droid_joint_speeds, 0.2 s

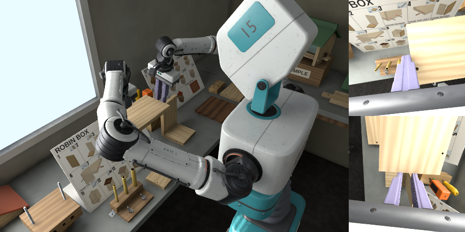R joints 111 17 -90 80 -82 98 -24, 521 -67 315, 18 -5 -98, 98 -4 18, 20. L joints 122 31 -108 83 -65 85 46, 530 155 312, 12 -7 -99, -4 -100 7, 0. Torso joints 378. Base. Camera -113 703 985, 47 -64 -61, -81 -58 -1

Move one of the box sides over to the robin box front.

[-0.01, -0.01, -0.01, -0.03, 0.00, 0.00, -0.02, 0.85, -0.01, -0.01, 0.00, -0.03, 0.00, 0.00, -0.02, 1.00, 0.000, 0.000, 0.000, 0.00]
